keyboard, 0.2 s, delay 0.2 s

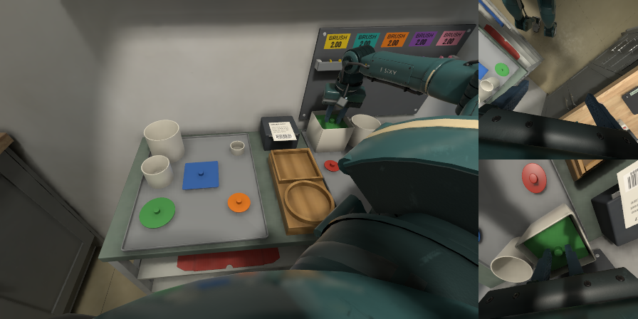R 318 415 609, 4 98 17, -97 0 23, 27. L -408 104 -31, 0 100 0, -76 0 -65, 110. Base. Head -40 45. Camera 1376, 0 71 71, 100 0 0

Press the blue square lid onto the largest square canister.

R> r6
